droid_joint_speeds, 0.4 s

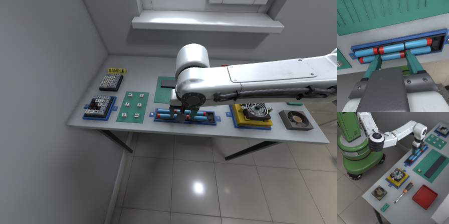R joints 26 92 -102 123 85 -79 89, 742 203 33, 0 0 -100, 14 -99 0, 70. Torso joints 301. Base. Camera 509 209 424, 51 11 -85, 21 -98 0

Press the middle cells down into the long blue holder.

[0.00, 0.03, 0.05, -0.02, 0.05, -0.03, -0.02, 0.25, 0.000, 0.000, 0.000, 0.000]
